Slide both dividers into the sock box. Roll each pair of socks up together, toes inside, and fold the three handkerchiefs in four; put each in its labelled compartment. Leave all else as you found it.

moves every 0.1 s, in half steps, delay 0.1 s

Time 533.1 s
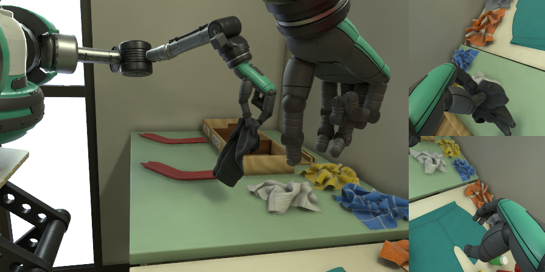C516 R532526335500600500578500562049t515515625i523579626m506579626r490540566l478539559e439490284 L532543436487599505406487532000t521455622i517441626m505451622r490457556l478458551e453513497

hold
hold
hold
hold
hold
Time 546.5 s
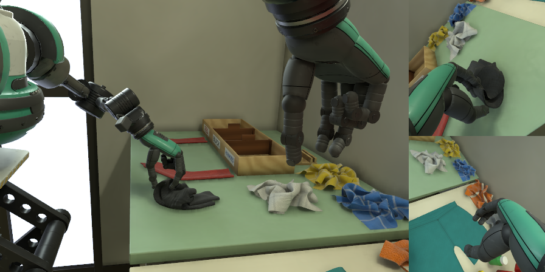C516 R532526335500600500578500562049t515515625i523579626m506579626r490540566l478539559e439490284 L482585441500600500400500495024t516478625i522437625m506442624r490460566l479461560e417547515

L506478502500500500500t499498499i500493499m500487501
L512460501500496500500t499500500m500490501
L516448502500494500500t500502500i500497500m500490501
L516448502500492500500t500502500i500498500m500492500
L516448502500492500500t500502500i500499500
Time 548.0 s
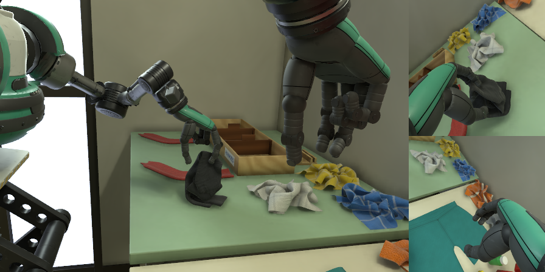C516 R533526335500600500578500562049t515515625i523579626m506579626r490540566l478539559e439490284 L503568442500600500404500472041t515481624i523425625m507423626r490460566l479461560e435545504

hold
Lm500503499
Li501500500
hold
Lm500502500
hold
Li499500500
Li499500499
L496500502500502500500
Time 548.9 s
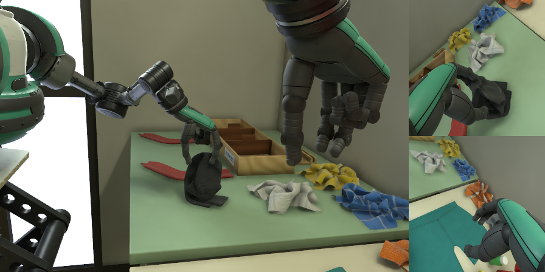C516 R532526335500600500578500562049t515515625i523579626m506579626r490540566l478539559e439490284 L503568442501600500404501472040t515481624i524425626m506427625r490460566l479461560e435545504

L480506507500516497500m500499500
L460512513499528494500
L450516518500536493500
L447516518500536493500
L450518518500536493500
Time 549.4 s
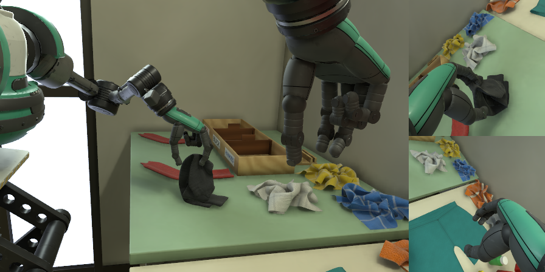C516 R532526335500600500578499562049t515515625i523579626m506579626r490540566l478539559e439490284 L495571444504600500400504491040t515481624i524425625m506426625r490460566l479461560e427544511

L450516518499536492500i500501501m500499500
L456514520499534492500e423456550
L461512523498530493500
L463512523496528495500
L463514523496528495500
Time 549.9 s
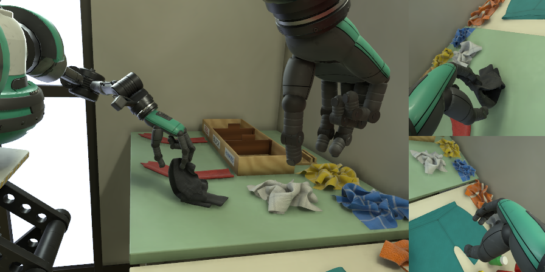C516 R532525335500600501578499562049t515515625i523579626m506579626r490540566l478539559e439490284 L484574449511599498403511520040t515481624i524426626m506426625r490460566l479461560e408536524

L463512523498528493500
L464512525499528494500i499501499
L462512524498530496500
L466512522498526496500
L479508515498516496500m500499501
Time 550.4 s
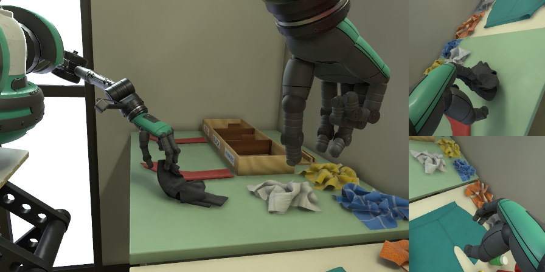C516 R532526335500600500578499562049t515515625i523579626m506579626r490540566l478539559e439490284 L475578455514599493411516543040t515481624i523426625m506426625r490460566l479461560e392522530

hold
hold
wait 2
Li501500500m500500499
Lt500501500i500498501m500502499
Lt500508501i498489502m499513493
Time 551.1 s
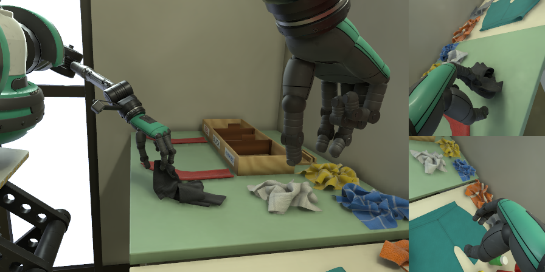C516 R532526335500600500578500562049t515515625i523579626m506579626r490540566l478539559e439490284 L474578456515598492414517547040t515481624i523426625m506425626r490460566l479461560e388517531

Lt500519501i495480501m499525477
Lt500526499i493474498m500528459
Lt501523498i494480497m501517462
hold
Lm501500490
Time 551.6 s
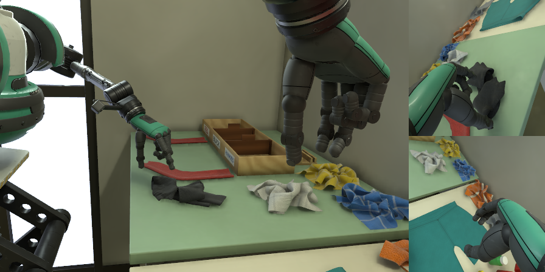C516 R532526335500600500578500562049t515515625i523579626m506579626r490540566l478539559e439490284 L474578456515598492413517547065t515507624i517398625m505456585r490460566l479461560e388517531

Lm500500495
hold
Lm500500499
Lt500497501
L509500494500500503500t500496501i500501500
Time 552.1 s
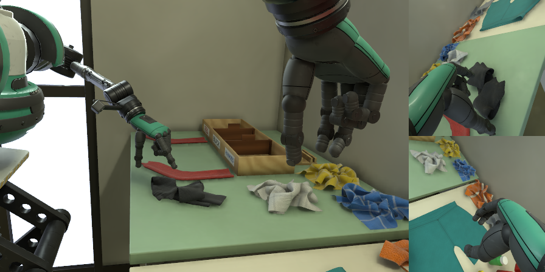C516 R532526335500600500578500562049t515515625i523579626m506579626r490540566l478539559e439490284 L474578456515598492413517547071t515512623i516395624m506457575r490460566l479461560e388517531

L526500489502498507500t500491503i500505502m500500499r500500499l500500499
L536502485504496508500t500496501i500502501r500500501
L540502483506494509500i499505501r500500501
L540502483506494509500t500492501i500512502m500500499r500500499
L540500483506494509500t500499499i500501500m500500501r500500499l501500501
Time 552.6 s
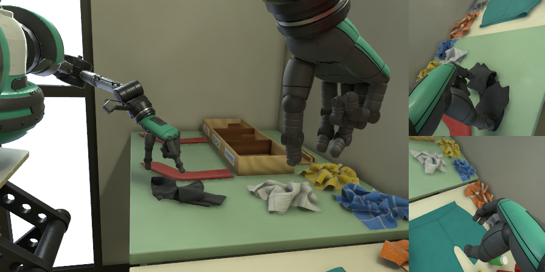C516 R532526335500600500578500562049t515515625i523579626m506579626r490540566l478539559e439490284 L481579453509599495411511545061t515505625i515402626m506457574r490460566l478461559e396526529

L540502483504494508500t500498499i500497498m500500501
L540502483504494508500t500499499r500500501
L530510487504496505500t499498500
L515520493503498502500i500496498
L503532500i500496498
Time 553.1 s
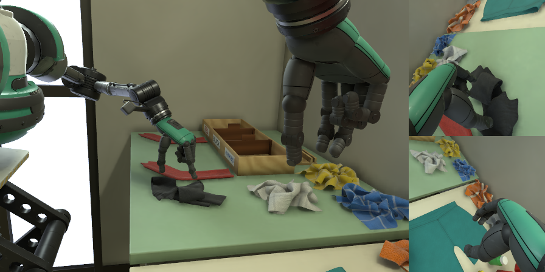C516 R533526335500600500578500562049t515515625i523579626m506579626r490540566l478539559e439490284 L489580449503600498409503541053t515500624i515407627m506457574r490460566l479461560e409535524

L499534502t500494500i500497499l500500499
L498534499t501484500i500507501m500500497r500500497l500500498
L500534500t500501500i500493498m500499500r500500499l500499500
L500528500i500493498m500500501r500500501
Li500491497l500500501
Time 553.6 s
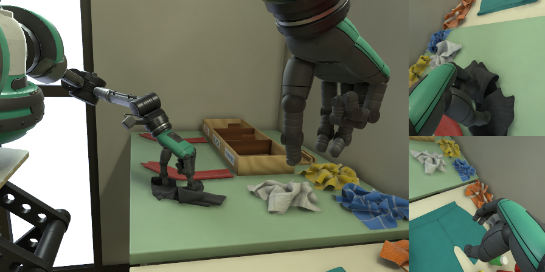C516 R532526335500600500578500562049t515515625i523579626m506579626r490540566l478539559e439490284 L489589449503600499409503541046t515494625i515409628m506456573r490460565l479461559e409539523

Li500495498r500500501
Li500495498
hold
Lt501494501i500498500m500500499r500500499
Lt501479500i500513501m500500497r500500497l500500498
Lt502465496i501529500l501500497
Lt500508499i500491498m500500499r500500499l501500500
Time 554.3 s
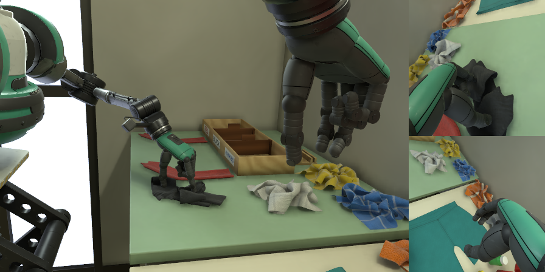C516 R532526335500600500578500562049t515515625i523579626m506579626r490540566l478539559e439490284 L489590449503600499409503541044t516492625i515409628m506457573r490460565l479461559e408539522

Lt499520500i499485497m500500502r500500502l500500502
Lt499500500i499509496l500500502
Lt500491499i500517498
Lt500495499i501506499
L498500499t500510500i501489500
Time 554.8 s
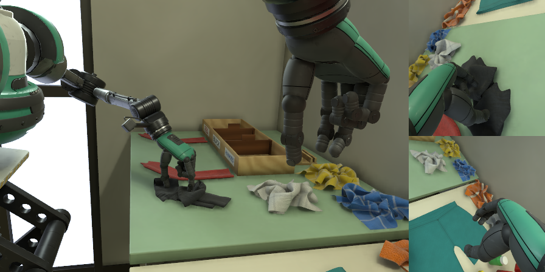C516 R532526335500600500578500562049t515515625i523579626m506579626r490540566l478539559e439490284 L489590449503600499409503541028t515483625i515425626m506457574r490460566l479461560e408539522

Lt500515500i500484500
L500502500t500513500i500487500
L505502496500498500500
L511502488500496500500
L516502482500494500500
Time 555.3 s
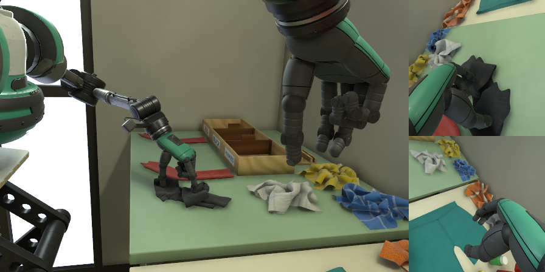C516 R532526335500600500578500562049t515515625i523579626m506579626r490540566l478539559e439490284 L490590449503600499409503541052t515499625i515407626m506457574r490460566l479461560e409539522

L520502480500492500500
L520502480500492500500
L520500480500492500500
L520500480500492500500
L520500480500492500500
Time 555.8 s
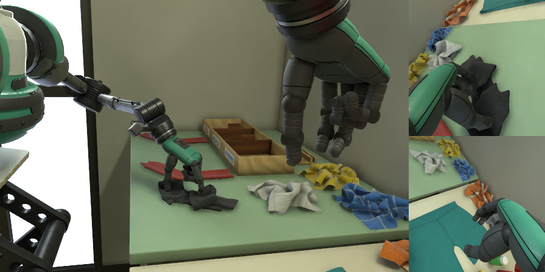C516 R532526335500600500578500562049t515515625i523579626m506579626r490540566l478539559e439490284 L494591444503600499406503535053t515500624i515407626m506457574r490460566l479461560e414544518

L520500480500492500500
L520500480500492500500
L519500481501492498500
L519500481501492498500i500499499
L520500480500492500500
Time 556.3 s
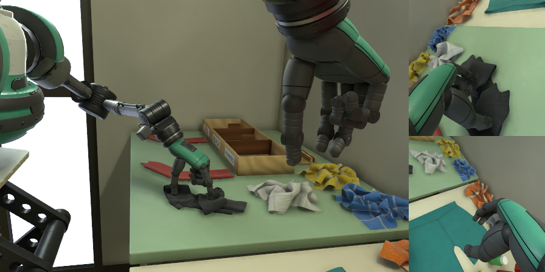C516 R532526335500600500578500562049t515515625i523579626m506579626r490540566l478539559e439490284 L499591440503600499404503528053t515500624i515407626m506457574r490460566l479461560e420548512

L520500480500492500500
L515500483i499500500
hold
hold
hold
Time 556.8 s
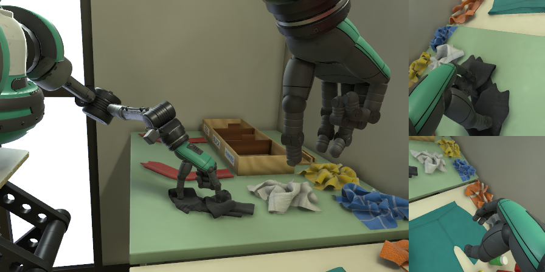C516 R532526335500600500578500562049t515515625i523579626m506579626r490540566l478539559e439490284 L503591436503600500403503523053t515500624i514407625m506457574r490460566l479461560e424551508

hold
L500480500t500497500i501503501
L500460500t500495501i501506501
L500448500t500483500i501518500m500500498r500499498l500500498
L500454500t500497500i500503500m500500501r500500501l501500500
L498472496500512503500t500499499i500500499m500500501r500500501l500500501
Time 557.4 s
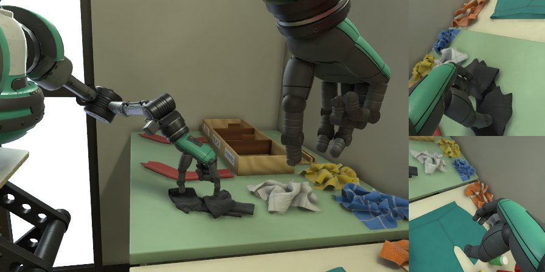C516 R532526335500600500578500562049t515515625i523579626m506579626r490540566l478539559e439490284 L503585436503600499403503524042t515493625i515415626m506457574r490460565l479461559e425549508

L494492491500526503500t500498499i500506499m500500499r499500500l500499500
L493504490502536504500t500489499i501514499m500500497r500500497l500500497
L491506488503536502500t500498500i500502500m500500501r500500501l501500500
L491506488503536502500t500499500m500500502r500500501l500501501
L491508488502536504500t500499500i500497500
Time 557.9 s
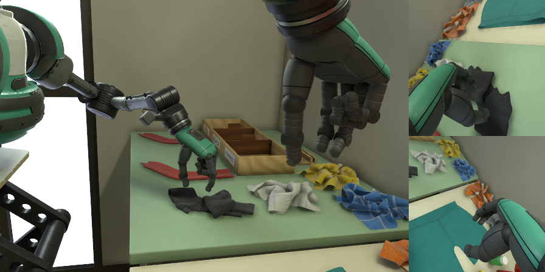C516 R532526335500600500578500562049t515515625i523579626m506579626r490540566l478539559e439490284 L502582434501600500410501543028t515485624i516426625m506457573r490460564l479461558e427546509

L494506488502536504500i500501500
L494506488502536504500i500502500
L491506488502536504500t500498500i500502500
L491506488500536503500t501489499i501510499m500500498r500500498l501499499
L492504487502536501500t500496500i500504500m500500499r500500501l501500500
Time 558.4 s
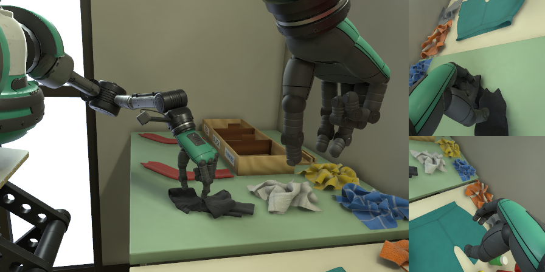C516 R532526335500600500578500562049t515515625i523579626m506579626r490540566l478539559e439490284 L500584431498600503428497569029t515484624i515423625m506457574r490460566l478461560e429545509

L492506487503534502500t499497500i499503500m500500501r500500501
L491506488502536504500t499500500i499500500m500500501r500500501
L493508490502534504500t500489498i501512498m500500499r500500498l500499499
L495514494500522503500t500498500i500502500m500499500r500499500l500499500e512496494
L498524496t501491499i501508499m500500499r500500499l500500499
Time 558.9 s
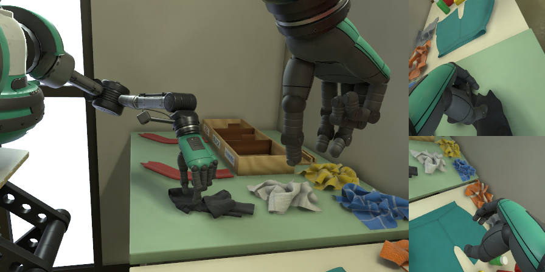C516 R532526335500600500578500562049t515515625i523579626m506579626r490540566l478539559e439490284 L498586428497600505452494588017t515476623i515431624m506457574r490460566l479461559e432544507

L499530502t500504501i499496501m500500501r500500501l500500501
L500526500t500504501
L500518500i499495501
L500506500
hold
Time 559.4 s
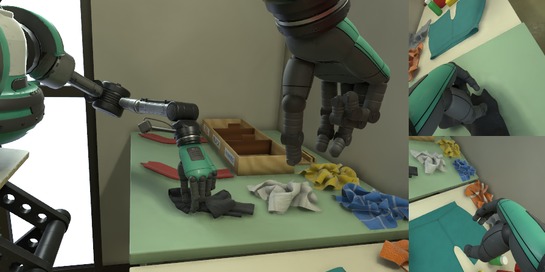C516 R532525335500600500578500562049t515515625i523579626m506579626r490540566l478539559e439490284 L498592427497600505456494589017t515475624i515431625m506457574r490460566l479461560e432545507

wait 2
L500500500
L500502500
hold
L499502502
L499502502
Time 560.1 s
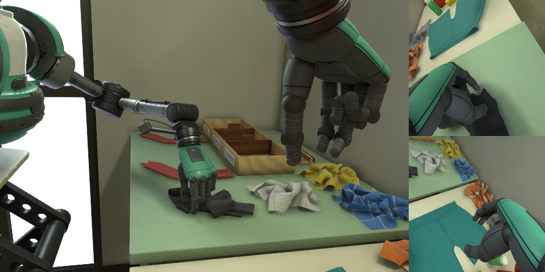C516 R532526335500600500578500562049t515515625i523579626m506579626r490540566l478539559e439490284 L498592427497600505455494589018t515476624i515430625m506457574r490460566l479461560e432545507

hold
L500502500
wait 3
Lt500498500i500501500
L499500502503500500500t501492499i501507499m500500499r500500499l500500499
L498502503t501484496i502515496m500500497r500500497l500500497
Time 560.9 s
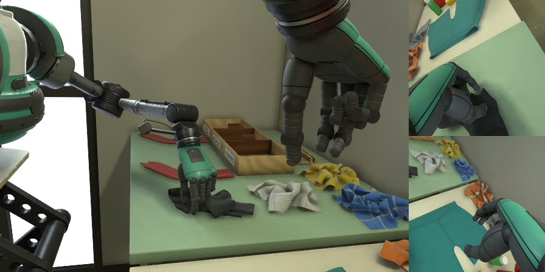C516 R532526335500600500578500562049t515515625i523579626m506579626r490540566l478539559e439490284 L498593428497600505455494589017t515475624i515431625m506457574r490460566l479461560e432545507

L496500505t502474492i504525492l501500497
L496500505t502477492i503521492m500500497r500500497
L499498504t502478490i503520490m500500497r500500497l501499498
L498500503t503476489i504522489m500500497l501500498
L498502503t503477490i504521490m500500497r500500497l500500498
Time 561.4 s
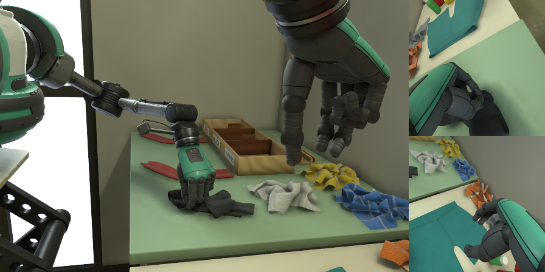C516 R532526335500600500578500562049t515515625i523579626m506579626r490540566l478539559e439490284 L497593429497600507455493589000t516460621i517446622m506456569r490460562l479460556e431545507

L496502505t503474487i504524487m500500497l500500498
L498502506t503475488i505524488m500500497r500499497l500500498
L498502506t503474487i505526487m500500497l500499498
L496502505i505526486m500500497r500499498l500499498
L496500505t504471485i506528485m500499498r500499498
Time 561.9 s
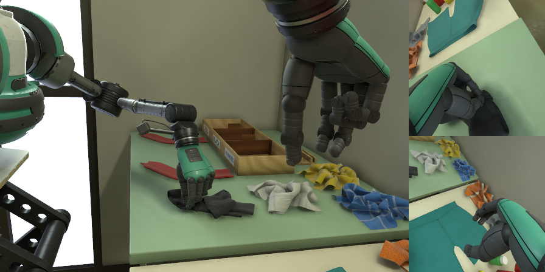C516 R532526335500600500578499562049t515515625i523579626m506579626r490540566l478539559e439490284 L497593430497600506455493589000t516459622i517446623m507456565r490459558l479460553e431545508

L496502505i506528484l500499499
Lm500499499r499499499l500499499
Lt504470484i506529483r499499499
L499500502
Lr500499500
Lr500499500
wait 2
L496482509
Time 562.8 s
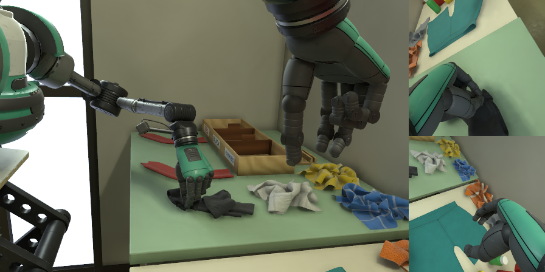C516 R532526335500600500578500562049t515515625i523579626m506579626r490540566l478539559e439490284 L496593431497600507455493589000t516459622i517447623m507455563r490457556l478458551e430545509

L491462518
L491448523t504469484
L489450524498500499500
L485456527494500498500
L482462531489498494500
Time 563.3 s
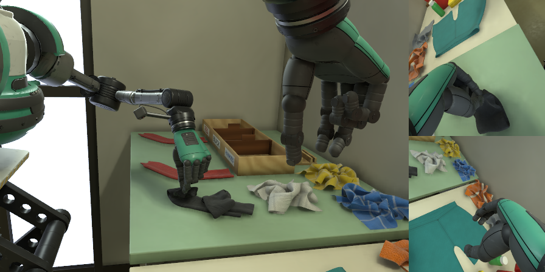C516 R532526335500600500578499562049t515515625i523579626m506579626r490540566l478539559e439490284 L494584435498600506455494589000t516459622i517446624m507455563r490457556l478458551e428541512

L478466536486498495500i506530483
L479466539486498495500
L478466536485498494500t504469483
L481470533488498493500t504468483i506530482
L487480520492498497500
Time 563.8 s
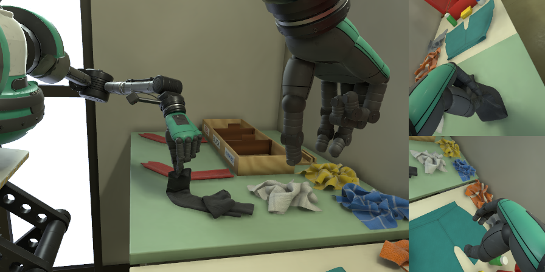C516 R532526335500600500578499562049t515515625i523579626m506579626r490540566l478539559e439490284 L489575443503600494454507588000t516459623i517447624m507455563r490457556l478458551e416536521

hold
hold
L500502500500500500500
hold
hold
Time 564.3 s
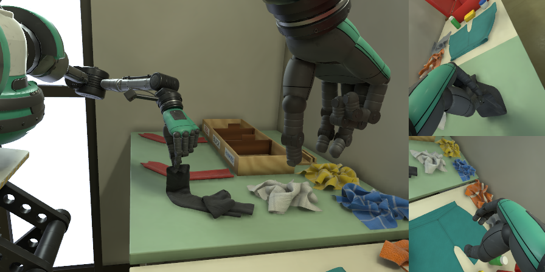C516 R533526335500600500578500562049t515515625i523579626m506579626r490540566l478539559e439490284 L488573445504600492453509588000t516459623i517447624m507455563r490457556l478458551e412535523

hold
L489504514498498499500
L476510529498494499500
L469514539498492499500
L467516538497492500500
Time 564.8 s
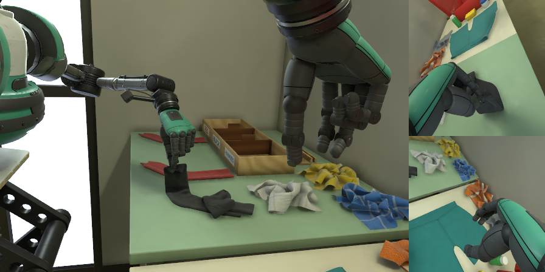C516 R533526335500600500578500562049t515515625i523579626m506579626r490540566l478539559e439490284 L485575449505600492451510587000t516459623i517447624m507455563r490457556l478458551e408533525

L470516537497494500500i506531482
L471516536500494500500
L473520533500494500500
L476526529500494500500t504467482
L478530526499492502500
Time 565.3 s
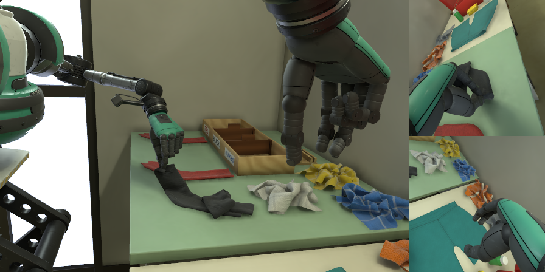C516 R532526335500600500578499562049t515515625i523579626m506579626r490540566l478539559e439490284 L478579458506599491446511584000t516460623i517447624m507455563r490457556l478458551e396526529

L478530523500492500500
L478530523500494500500
L479528522500494500500
L483526520500494500500
L487522515500494500500
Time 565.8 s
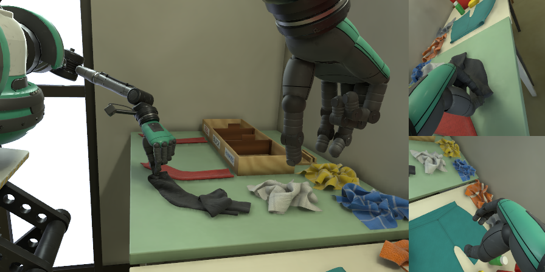C516 R532526335500600500578500562049t515515625i523579626m506579626r490540566l478539559e439490284 L473586463506599491441511580000t516459623i517447624m507455563r490457556l478458551e389520531

L489522512500494500500
L490520510
L491512508500498500500t503475489i505524488m500500502r500501502l500501501
L494504505t500492497i501507497m500501504r500500504l501501503
L496498505t499505501i499495501m500501509r500502507l501503506
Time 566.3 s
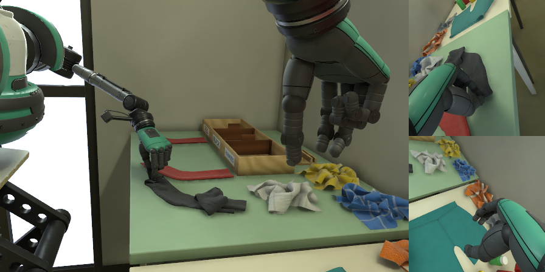C516 R532526335500600500578500562049t515515625i523579626m506579626r490540566l478539559e439490284 L470591466507599491439511578000t516460623i516447624m507455564r490458557l478459552e387518531

L496498505t499505501i499495501m500501505r500501505l501502507
L496498505t499510501i499490501
L498500503t500505501i500495501m499500502r500500502
L498500503t500507500i499494500r500500502l500500501
L496496505500498500500t500502500i499499500m500500502
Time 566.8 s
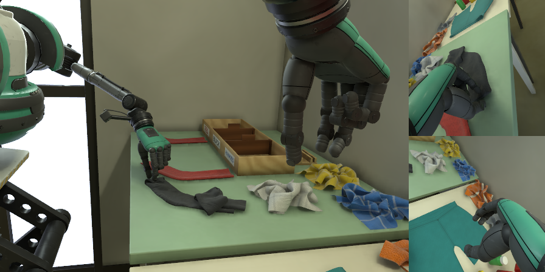C516 R532526335500600500578500562049t515515625i523579626m506579626r490540566l478539559e439490284 L469591467507599491439511578006t515468625i516438626m506456571r490459564l479461559e386516531

L496474502502496501500t500505500i499495500m500500502r500501501
L500452500503492502500t500501500i500498500m500500502r500501501
L501438498505490504500t500505500i500495500
L501442498505490504500r500500501
L501460498
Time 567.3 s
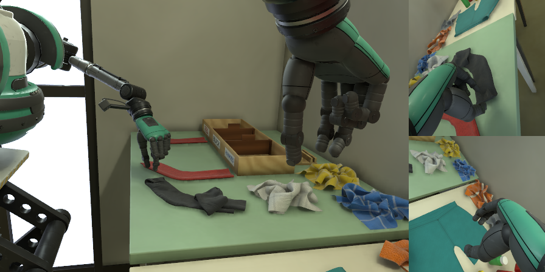C516 R532526335500600500578500562049t515515625i523579626m506579626r490540566l478539559e439490284 L469582468506600494434508575014t515474624i515433626m506456574r490460565l478461559e384512531

hold
hold
hold
L526492482500492503500
L555484466502484504500
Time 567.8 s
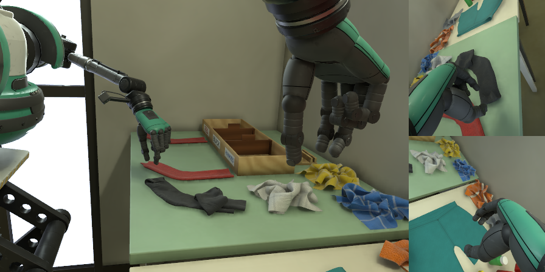C516 R532526335500600500578500562049t515515625i523579626m506579626r490540566l478539559e439490284 L469578467505600495433507574017t515476624i515431626m506456574r490460566l478461559e383510531

L572480456502480504500
L574480457503480502500t501501500i500498500e579574484
L571480458503480502500
L571478458503480502500
L569480457503480502500t500502500i500499500
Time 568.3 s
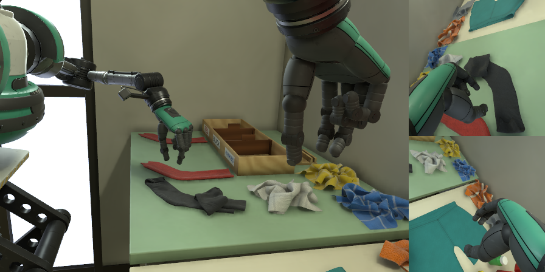C516 R532526335500600500578500562049t515515625i523579626m506579626r490540566l478539559e439490284 L486574457502600497421503561018t515476624i515430626m506456574r490460566l478461559e400528528

L570482455503480502500i500499500
L569494457503480502500
L568508458502482501500
L567516460501482498500
L564518460501482498500t500501500i500499500
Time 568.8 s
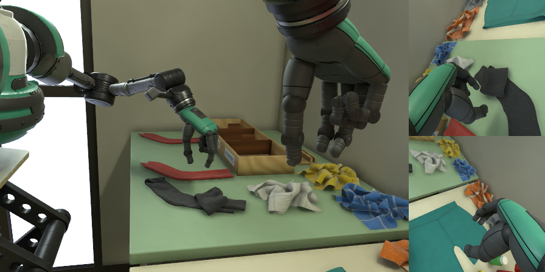C516 R532526335500600500578500562049t515515625i523579626m506579626r490540566l478539559e439490284 L504572447499600499412500547020t515478624i515429626m506456574r490460566l478461559e421539517

L565516459501482498500
L565516459501482498500t500501500
L567516460500482497500t500501500
L566518462500482497500t500501500i500499500
L566518462500482497500
